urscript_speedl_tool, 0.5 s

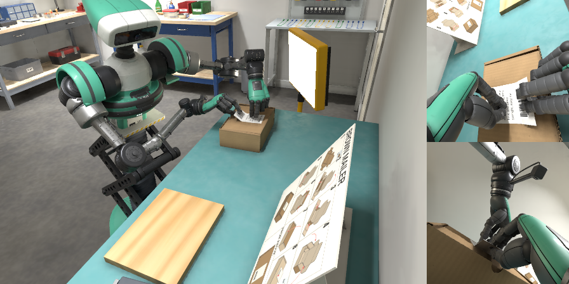R 71 520 1063, 82 44 -35, 41 -90 -17, 0, tips 15 39 124, 23 49 125, 6 51 125, -10 43 56, -22 42 51. L 128 529 1045, -1 99 13, -7 -13 99, 0, tips 14 -35 124, 22 -45 124, 6 -47 124, -10 -41 60, -22 -40 55. Base. Camera 616, -3 53 85, 100 5 0

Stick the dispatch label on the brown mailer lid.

speedl(in_tool([0.000, 0.000, 0.000, 0.00, 0.00, 0.00]), a=5) # right
rq_move(255) # right
set_thumb([0.000, 0.000, 0.000]) # right
set_index([0.000, 0.000, 0.000]) # right
set_middle([0.000, 0.000, 0.000]) # right
set_ring([0.000, 0.000, 0.000]) # right
set_little([0.000, 0.000, 0.000]) # right
speedl(in_tool([0.025, 0.012, 0.002, 0.00, 0.00, 0.00]), a=5) # left
rq_move(254) # left
set_thumb([0.000, 0.000, 0.000]) # left
set_index([0.000, 0.000, 0.000]) # left
set_middle([0.000, 0.000, 0.000]) # left
set_ring([0.000, 0.000, 0.000]) # left
set_little([0.000, 0.000, 0.000]) # left
set_base([0.000, 0.000, 0.000])
